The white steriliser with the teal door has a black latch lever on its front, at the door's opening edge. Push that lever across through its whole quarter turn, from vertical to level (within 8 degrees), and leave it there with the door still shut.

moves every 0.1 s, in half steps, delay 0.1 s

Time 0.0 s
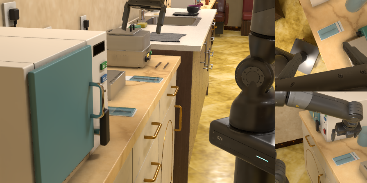C517 R506553598481590460407496536110e603478576

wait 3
Re493500489
hold
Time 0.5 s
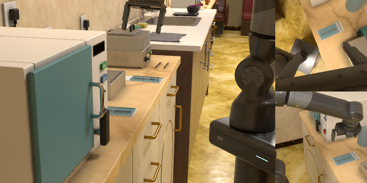C517 R506553598481590460407496536110e603478575

Re494500487
hold
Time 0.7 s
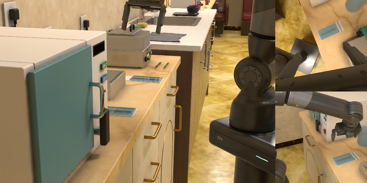C517 R506553598481590460407496536110e602478573

Re494500487
R500498500
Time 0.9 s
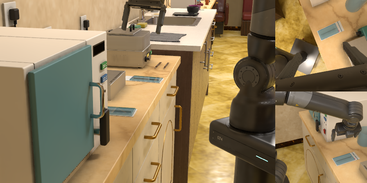C517 R506553598481590461407496536110e601478572

R501500490499502504460e503502480
R505508458502508512460e534506454
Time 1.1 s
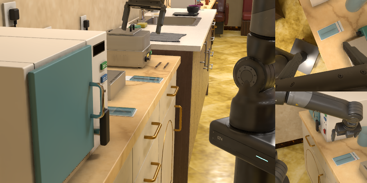C517 R506553598480590461407495536110e601478570

R509514429507514521460
R512518409509516525500
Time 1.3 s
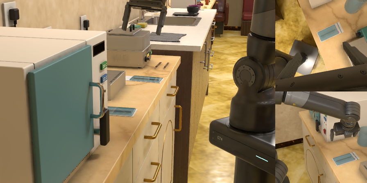C517 R507555592474589463409489539110e608479563

R513520403509518527460
R509520400511520526460
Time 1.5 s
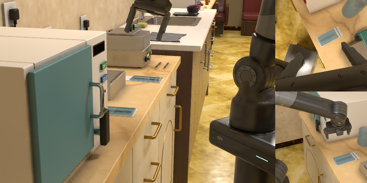C517 R508557582463587468413479544094e619482554

R509520400511520524460e589546419
R507522400511520524460e585554422
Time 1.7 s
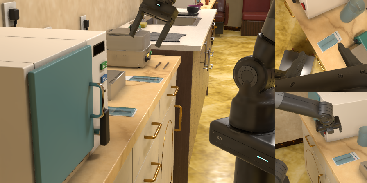C517 R509559573455585473418471549081e624485550

R507522400511518522460e578558428
R505524400509518521460e570562430
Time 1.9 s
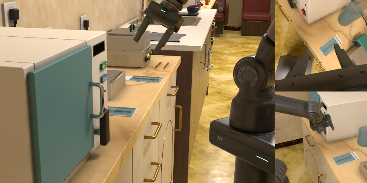C517 R510562560443581483426460554058e637494537

R505526402510518519460
R503526402510516519460
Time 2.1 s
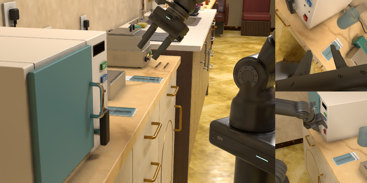C517 R510565549436576490434452558040e644501529

R501530401507516521464
R501536403505514523500
